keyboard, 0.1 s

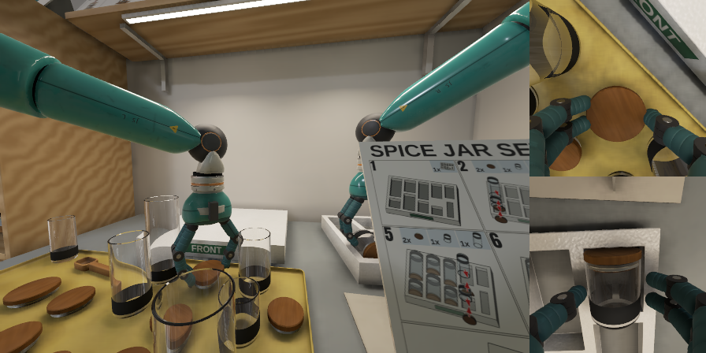R 232 166 381, 0 100 0, -100 0 7, 59, tips 0 -40 145, 12 36 146, -12 36 146. L -109 200 328, -1 100 -1, 85 1 53, 51, tips 0 34 145, 12 -34 146, -12 -34 146. Base. Camera 236, 0 8 100, 100 0 0

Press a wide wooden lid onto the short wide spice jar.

R> a3 r18 k1 e1 j1 z2 L> d4 r25 s1 x15
